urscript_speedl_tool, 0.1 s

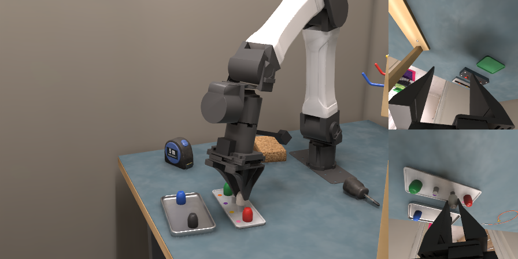R 86 459 905, -18 97 -17, 75 2 -66, 19. L 344 374 425, -37 92 -11, 56 13 -82, 75. Camera 501, -1 34 94, 100 2 0

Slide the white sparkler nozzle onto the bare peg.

speedl(in_tool([0.003, 0.000, 0.026, 0.00, 0.00, 0.00]), a=5) # right
rq_move(225) # right
speedl(in_tool([0.000, 0.000, 0.000, 0.00, 0.00, 0.00]), a=5) # left
rq_move(0) # left
